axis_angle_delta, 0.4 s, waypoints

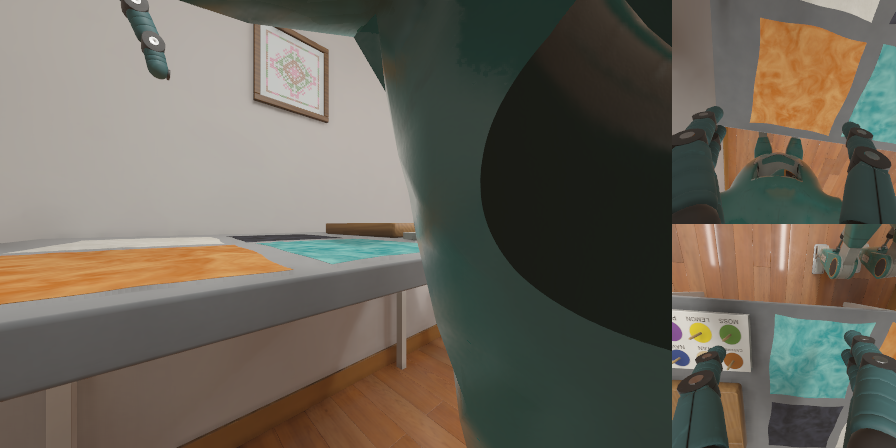R 280 -424 166, 0 0 -100, 0 100 0, 126, tips 0 -75 146, 12 74 147, -12 74 147. L 440 -7 201, 0 0 -100, 0 -100 0, 126, tips 0 75 145, 12 -74 147, -12 -74 147. Base. Head -43 0. Camera 150 -61 37, 74 -68 0, -68 -74 0

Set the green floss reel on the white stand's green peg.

right position: 0.0 0.1 0.0
left position: 0.0 0.1 0.0
base: -0.7 -5.6 0.6
